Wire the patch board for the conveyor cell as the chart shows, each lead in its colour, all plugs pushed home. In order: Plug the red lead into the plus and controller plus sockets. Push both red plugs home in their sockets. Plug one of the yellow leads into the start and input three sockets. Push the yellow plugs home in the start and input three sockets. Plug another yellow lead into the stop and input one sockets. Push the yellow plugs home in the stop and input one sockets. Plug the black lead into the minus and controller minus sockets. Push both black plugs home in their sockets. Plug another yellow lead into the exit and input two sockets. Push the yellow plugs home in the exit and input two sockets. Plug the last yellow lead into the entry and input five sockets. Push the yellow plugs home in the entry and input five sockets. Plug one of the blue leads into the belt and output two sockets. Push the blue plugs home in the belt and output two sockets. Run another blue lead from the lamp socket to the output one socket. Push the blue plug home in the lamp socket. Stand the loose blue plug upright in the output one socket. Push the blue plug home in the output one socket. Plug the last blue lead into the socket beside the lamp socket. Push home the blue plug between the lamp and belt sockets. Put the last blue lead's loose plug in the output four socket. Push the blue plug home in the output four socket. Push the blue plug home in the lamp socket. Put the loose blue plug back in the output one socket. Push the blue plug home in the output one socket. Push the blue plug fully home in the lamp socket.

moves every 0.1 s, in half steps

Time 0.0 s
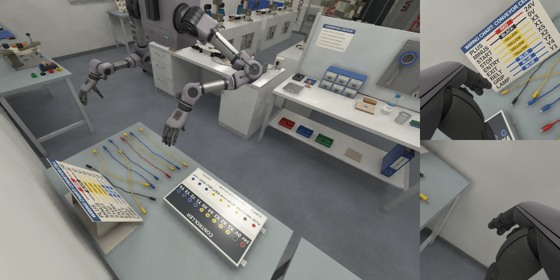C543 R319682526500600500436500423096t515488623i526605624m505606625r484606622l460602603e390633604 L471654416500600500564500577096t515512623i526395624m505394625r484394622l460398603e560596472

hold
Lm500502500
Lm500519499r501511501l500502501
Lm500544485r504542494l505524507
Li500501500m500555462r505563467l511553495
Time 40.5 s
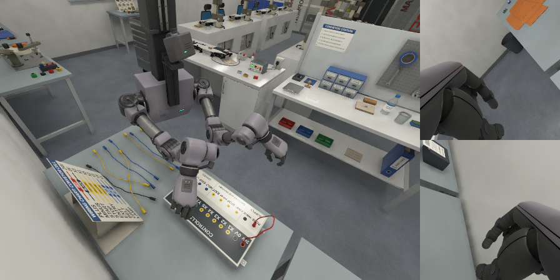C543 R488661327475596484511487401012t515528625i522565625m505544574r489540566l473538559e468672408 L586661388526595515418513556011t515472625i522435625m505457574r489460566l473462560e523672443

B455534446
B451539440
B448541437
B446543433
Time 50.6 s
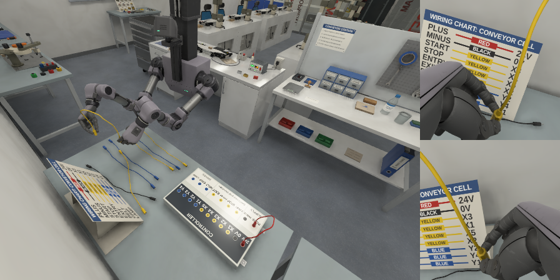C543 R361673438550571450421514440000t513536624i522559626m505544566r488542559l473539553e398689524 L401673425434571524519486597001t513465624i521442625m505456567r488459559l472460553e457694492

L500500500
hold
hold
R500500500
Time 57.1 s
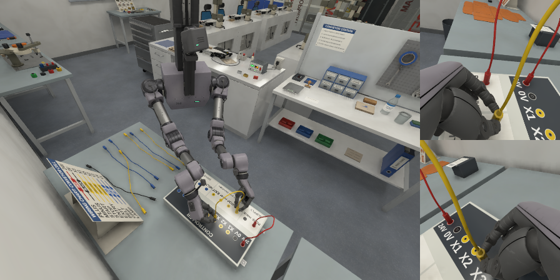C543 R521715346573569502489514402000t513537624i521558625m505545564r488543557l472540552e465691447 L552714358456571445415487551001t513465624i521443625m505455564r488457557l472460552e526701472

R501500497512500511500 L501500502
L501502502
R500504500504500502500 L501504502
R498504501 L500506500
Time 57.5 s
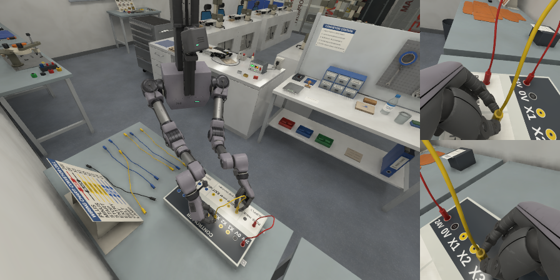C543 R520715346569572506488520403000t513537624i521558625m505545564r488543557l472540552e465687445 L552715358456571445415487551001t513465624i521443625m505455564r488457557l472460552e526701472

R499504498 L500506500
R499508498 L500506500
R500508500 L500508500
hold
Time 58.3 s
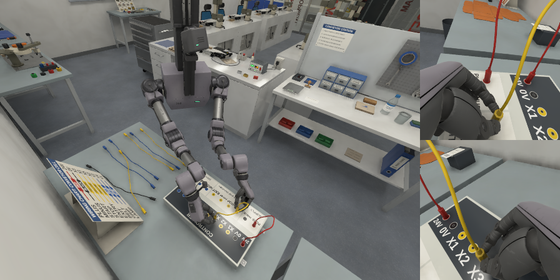C543 R520716345569572506488520403000t512537624i521557625m505545564r488543557l472540552e465687444 L552716358456571445415487551001t513465624i521443625m505455564r488457557l472460552e526701472

Rt502512496i499489496r500500499 Lt501489497i499510497m500500499r500500499
Rt503513495i499488495 Lt501488496i499511496l500500499
Rt503514495i499487495 Lt502487496i499513495
Lt503485495i499514494
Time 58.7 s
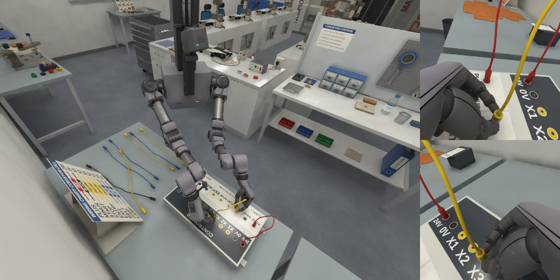C543 R520716345569572506488520403000t511538624i521557625m505545563r488543556l472540551e465687444 L552716358456571445415487551000t511464624i521444625m505455563r488457556l472460551e526701472

hold
hold
hold
R500506500t505516495i499485494 L501506502t504483494i499515493
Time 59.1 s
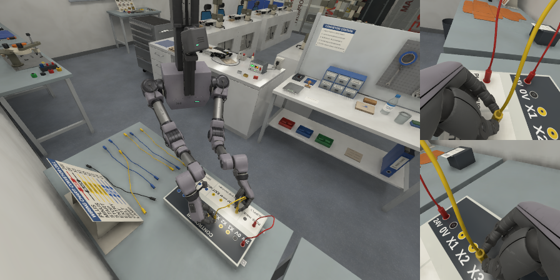C543 R520716345569572506488520403000t511538624i521556625m505545563r488543556l472540551e465687444 L552716358456571445415487551000t511464624i521444625m505455563r488457556l472460551e526701472

R500508500t505517494i499484493 L501508502t505482494i499517493
R498510501t505518494 L501510502t505481493
R499512503t505518493i499484493 L501510502
R499512503 L499512503
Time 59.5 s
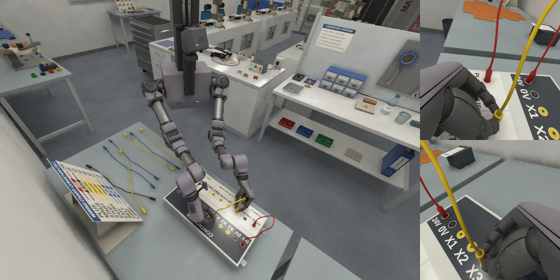C543 R520718345570572506488520403000t511538624i521556625m505545563r488543556l472540551e465688445 L552717358456571445415487551000t512464624i521444625m505455563r488457556l472460551e526702473

R499510503 L499512503i498517492
hold
R499510503 L499510503
L499510503
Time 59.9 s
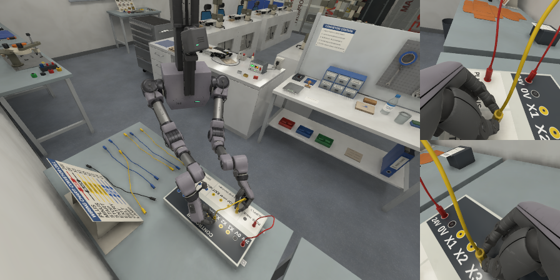C543 R520718345570572506488519403000t511538623i521556625m505545563r488543556l472540551e465688445 L552717358456571445415487551000t512464624i521444625m505455563r488457556l472460551e526702473

hold
R501506502 L498506501
R501502502 L500502500
hold
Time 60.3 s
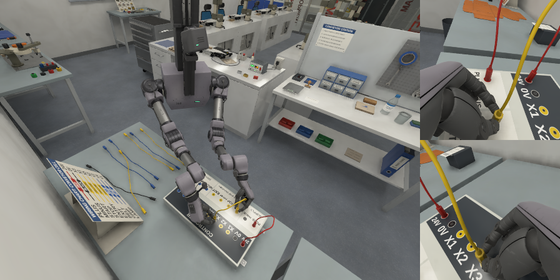C543 R520718345569572506488520403000t511539623i521556625m505545563r488543556l472540551e465688445 L552717358456571445415487551000t512464624i521444625m505455563r488457556l472460551e526702473

hold
hold
Rt503509498i499491497 Lt502490497i499509496
Rt501500500i500499500 Lt501500500i500501500
Rt500499500i500501500 Lt500501500i500499500
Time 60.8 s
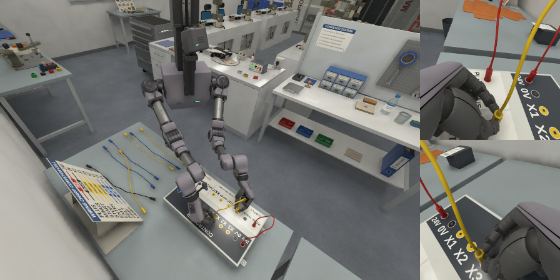C543 R520718345569572506488520403000t511537624i521557625m505545563r488543556l472540551e465688445 L552717358456571445415487551001t512465624i521443625m505455563r488457556l472460551e526702473

hold
Rt500500499i500501500 Lt500501500i500499500
Rt500499500i500501500
Rt500496500i500504500 Lt500504500i500496500
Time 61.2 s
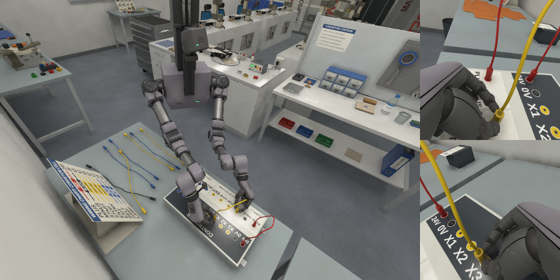C543 R520718345569572506488520403000t511536623i521558625m505545563r488543556l472540551e465688445 L552718358456571445415487551003t512466624i521442625m505455563r488457556l472460551e526702473

Rt500495500i500505500
Rt500497500i500503500 Lm500500502r500501501l500501501
Rt502497500m500499505r500498504l500499504 Lt502502500i500498500m500501505r500501505l500501504
Rt503497501m500498507r500499505l501498505 Lt503501500m500500506r500501505l501502505
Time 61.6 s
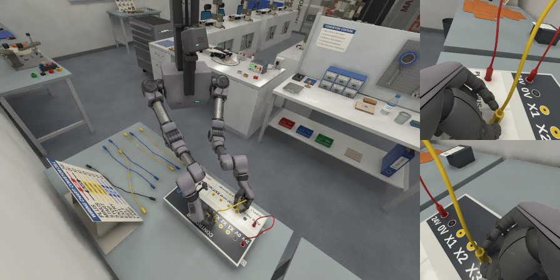C543 R520718345569572506488520403007t512532624i522562625m505544566r488542558l472539553e465688445 L552718358456571445415487551008t512470624i522438625m505456566r488458559l473461553e526702473

R500498500i500501501m500498508r500500506l501498506 Li500499500m500500506r500501505l501502505
R502496499t502498501m500500506r500499506l500499504 L499498498i500499500m500500506r500501505l500501504
R504490499i500501500m500501504l500500503 L496494498r500501504l500500503
R506490498t501500500r500498503l500500502 Lm500501503r500501503l500500502
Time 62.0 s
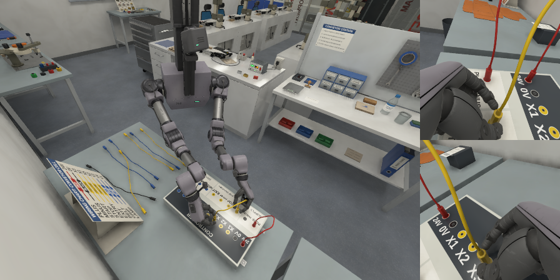C543 R521717345569572506488520403010t514529625i522563626m505543573r489540565l473538558e465687444 L552717358456571445415487551009t514470624i522437625m505456573r489460565l473462558e526701472

R504494499r500499502 L499496498
Rm500500501l500500501 Ll500500501
hold
hold
R498488501 L502488499
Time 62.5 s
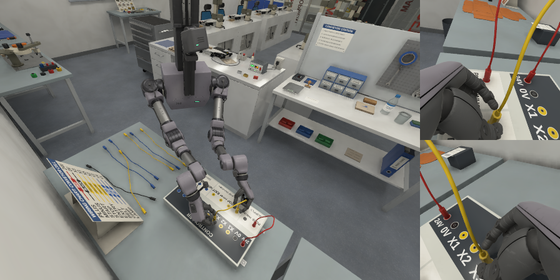C543 R521716345569572506488520403009t515529624i522564625m505543574r489540566l473538559e466687444 L552717358456571445415487551008t514470624i522437625m505457574r489460566l473462559e526701472

R497478499t500502500i500499500 L502478499i500501500
R499480498t500505500i499496500 L502480499t501496500i500504500
hold
Rt500505500i499496500 Li500504500
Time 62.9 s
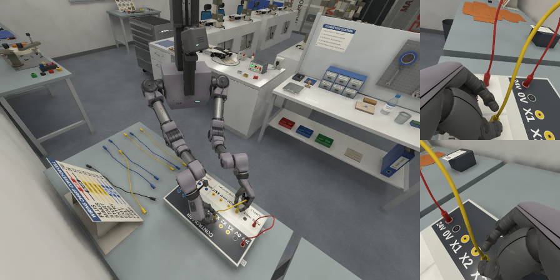C543 R521713345569572506488520403004t515533624i522561625m505543574r489540566l473538559e466686444 L552713358456571445415487551004t515468624i522440625m505457574r489460566l473462559e526700471

Rt500505500i499496500 L500500500t500497500i500504500
Rt500505500i499496500 Li500504500
R500500500t501500500i499495500 Lt500497500i500505500
Rt500499500i499495500 Lt500497500i500505500
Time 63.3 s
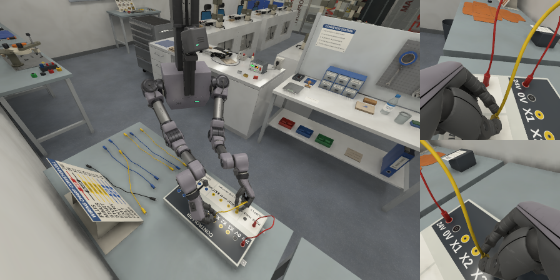C543 R521713345569572506488520403000t515536625i521556626m505543574r489540566l473538559e466686444 L552713358456571445415487551000t515465624i521445626m505457574r489460566l473462559e526700471

Lt500497500i500505500
Rt500508498i500497498m500500499r500500499 Lt500499500i500503499
Rt501511497i500496498m500500497r500500497l500500497 Lt501494498i500506497m500500498r500500498l500500498
Lt501492497i500507496m500500497r500500497
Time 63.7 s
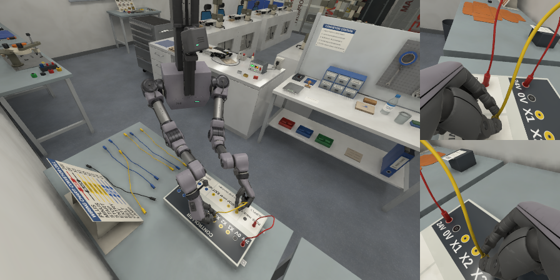C543 R521713345569572506488520403000t515538624i521555626m505544572r489540564l473538558e466686444 L552713358456571445415487551000t515464624i521447625m505457573r489460565l473462558e526700471

Ri500494498m500500497r500500497 Lt501491497i500508497m500500497l500500497
R498508501i500492497m500500497r500500497l500500498 L500506500t500494498i499507498m500500497r500500497
R499514503t501509497i499491496m500500497l500500498 L499512503m500500497r500500497l500500498
R498518504t500508498i499493497m500500497r500500497l500500498 L499518506t501493498m500500497l500500498
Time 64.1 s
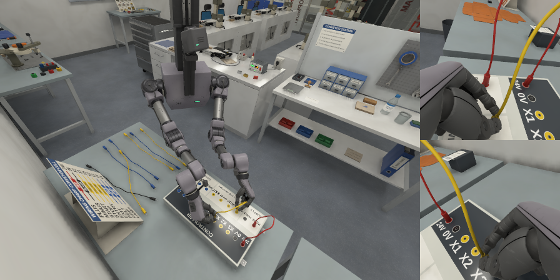C543 R521714345570571505488519403000t515538624i521554625m505544569r489540561l473538555e466687444 L552714358456571445415487551000t515464624i521448625m505457569r489460561l473462556e526700472

R497522507t500510497i499492497m500500497r500501497l500500498 L497522507t501491498i500508497m500500497r500500497l500500498
R497524509t500508498i499493498m500500497r500501498l500501498 L497524507t500493498i499507497m500500497r500499498l500499498
R497526509m500501498r500502499 L496524508m500499498
R498526511m500501500r500501500l500501500 L496524508r500499500
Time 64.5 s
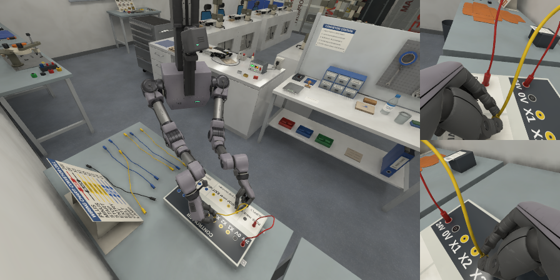C543 R521714345570571505488519403000t516537625i521554625m505544565r488541558l473539553e465688445 L552714358456570444415487551000t517465624i521448625m505456566r488459558l473461554e526701472

R499526510m500500501r500500501l500500501 L494524506t499492498m500500501r500499501
R500522507m500500502 L497524507l500500501
R498520504r500500502l500500501 L501516504r500500501
Rm500500501 L501518504m500500501
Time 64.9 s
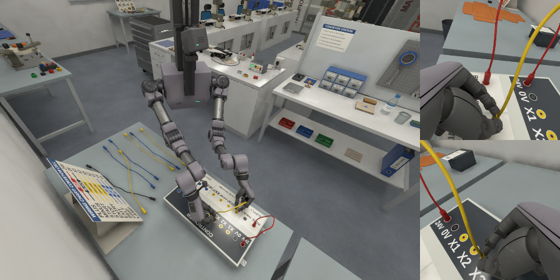C543 R521715345570571505488519403000t516536625i521553625m505544567r488541559l473539554e465688445 L552715358456570444415487551000t516465624i521448625m505456567r488459559l473461554e526701472

R496518505 L500518507
R496518508 L498516508
R497518509 L497516509
R497518509
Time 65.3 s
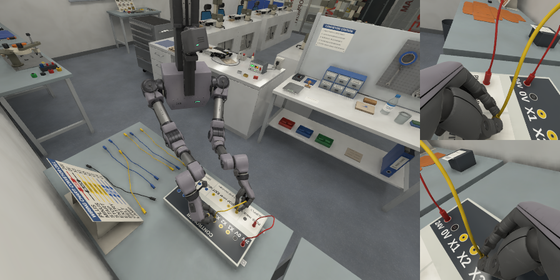C543 R520715345570571505488519403000t516536625i521553625m505544568r488541560l473539554e465688445 L552715358456570444415487551000t516465624i521448625m505456568r488459560l473461554e526702472

R497518509
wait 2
R497510509t500505499i500498499 L497508507t499493498i500504498m500500501r500500501l500500501
R497504509t500499500i500499500 L497502507t499499499i500498500m500500503r500501503l500501502
R496502508i500500499 L498500508t499505500i501490501m500500506r500501505l500501504
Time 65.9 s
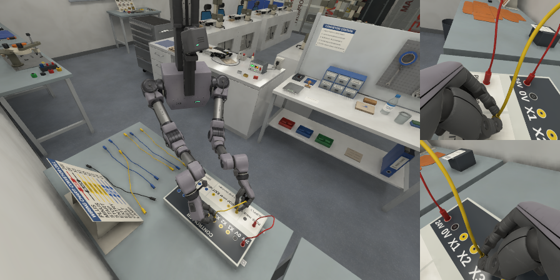C543 R520715346570571505488519403000t516537625i521555626m505544568r488541560l473539554e465688445 L552715358456571445415487551000t516464624i521446625m505456569r489459561l473462555e526701472

R495500503t500498500i500499499 L500500507t499508500i501489500r500501505l500501504
R489494502t500498500i500500499 L504492509i501489500
R481482501t500498500 L509482513i501495500
R471464500t500495500i500504500 L518464519m500500501
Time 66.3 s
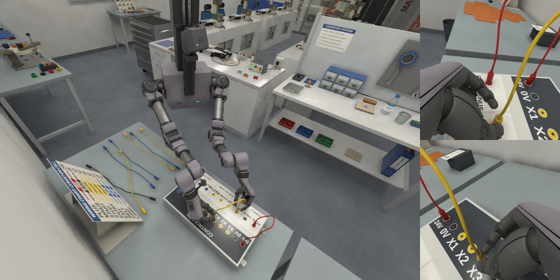C543 R519714346569572506488520403000t516535625i521556625m505544568r488541560l473539554e465689445 L553714360456571445415487551011t515471624i522435625m505456574r489460566l473463559e526702473

R464446497t500493500i501508501m500500503r500499503l500499502 L527446525i500501500
R457430497498498504500t499494500i501508501m500499505r500499504l500499504 L529428526501502497500
R456422496498496508500m500499505r500499504 L526422524504504492500
R462426497495494518500l500500503 L520426515511508483500
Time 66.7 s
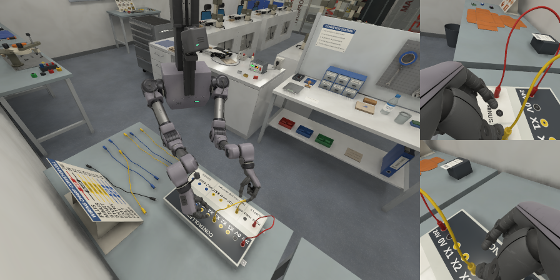C543 R511702346568573505488518402010t516528625i522563626m505543571r489540564l473538557e462688443 L558702365456572446415488552011t515472624i522435625m505456574r489460566l473463559e529701471

R468432500492492527500i500501500m500500502r500500502 L514434507515512476500
R474440501491490533500t500500499 L513440501519516471500
R472442502491490533500 L510440501519516471500
R469444501491490533500 L511442498519516471500
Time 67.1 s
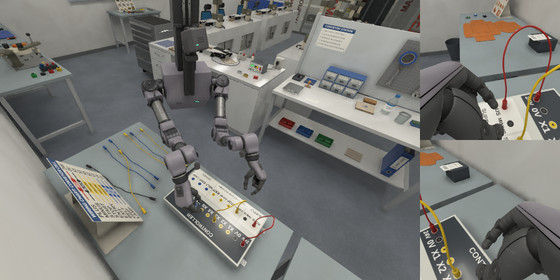C543 R503688346551586504491510401011t515528624i522565626m505543574r489540566l473538559e463680439 L562688367467585459419497559011t515472624i522435625m505456574r489460566l473463559e531691465

R468444502489490534500 L509444496518514469500
R463446503489490534500 L510444493518514469500
R461446502491492533500 L510446493517514472500
R456448503490492531500 L512448492517516472500
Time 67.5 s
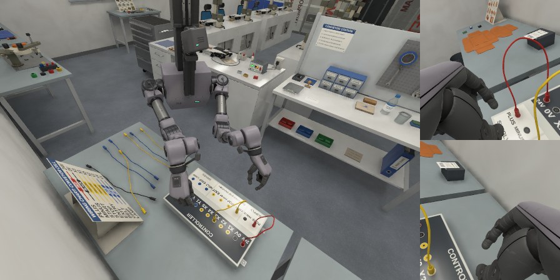C543 R495677346529596500496501400012t515528624i522565626m505543574r489540566l473538559e465674437 L564677366483595473426506567011t515472624i522435625m505456574r489460566l473463559e532679459

R452450503491490533500 L513452494519516471500
R445458503491490533500 L514456493518514469500
R440460504489490534500 L517458493518514469500
R433464504489490534500 L520464494518516469500
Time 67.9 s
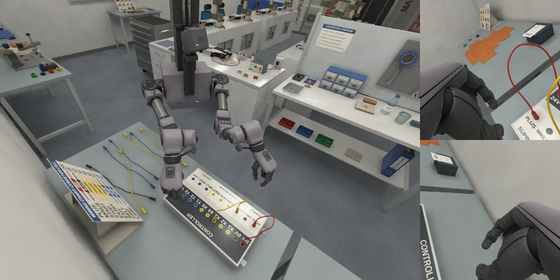C543 R483667347507600493504493400012t515528624i522565626m505543574r489540566l473538559e464671436 L568667366502599487436511576011t515472624i522435625m505456574r489460566l473463559e533668455

R428468505491490533500 L522468497519516471500
R426476504491492533500 L523478499517514472500
R421484505491492533500 L527482501516514470500
R430492503492492527500 L526492502512512475500
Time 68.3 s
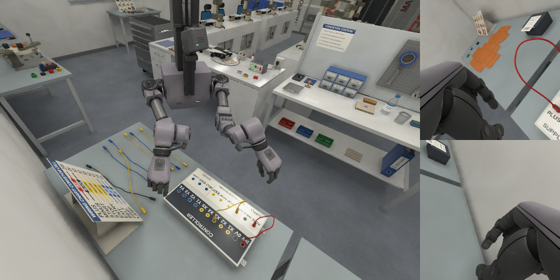C543 R469662347487598487511488401012t515528624i522565626m505543574r489540566l473538559e461672435 L573662365519598497446513583011t515472624i522435625m505456574r489460566l473463559e534660454

R443496502494494521500 L521494503509508482500
R467500501 L512498504506504491500
R488500501498500504500 L506500501502502496500
R500500500
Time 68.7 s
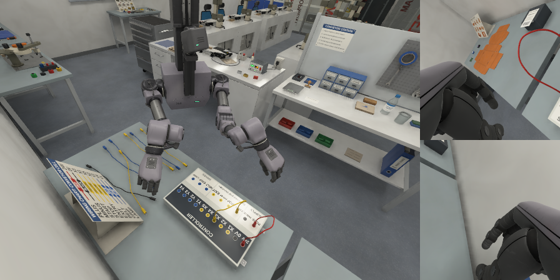C543 R458661347476595483516486402012t515528624i522565626m505543574r489540566l473538559e458675434 L577661366530595502452514587011t515472624i522435625m505456574r489460566l473463559e534659453

R503500501500500500500
hold
R500500500 B500502496
B499506488
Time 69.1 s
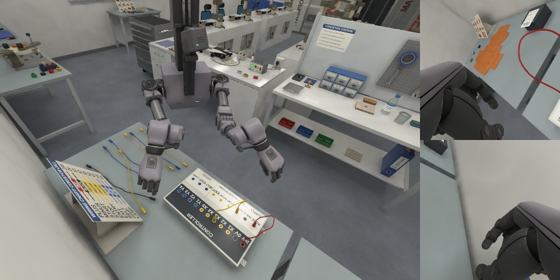C543 R458661348475595483516486402012t515528624i522565626m505543574r489540566l473538559e458675434 L577661366530595501452514587011t515472624i522435625m505456574r489460566l473463559e534659453

B498510478
B498514469
B498519461
B498523453
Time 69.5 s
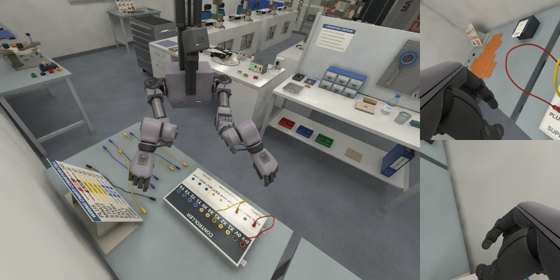C543 R448661352474595485508486401012t515528624i522565626m505543574r489540566l473538559e455675438 L568661360530595499460514590011t515472624i522435625m505456574r489460566l473463559e532659451

B497526446
B497529439
B497533432
B497535427
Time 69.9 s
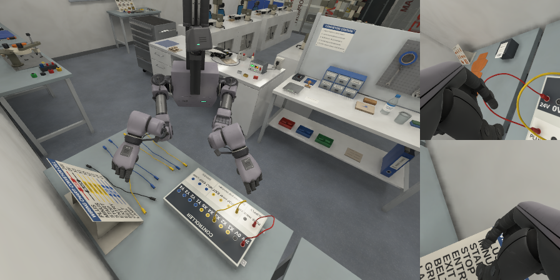C543 R429661363472595489491486401012t515528624i522565626m505543574r489540566l473538559e451675447 L548661351530595494475514596011t515472624i522435625m505456574r489460566l473463559e529659446

B497538420
B497538419
B497540416
B497541414
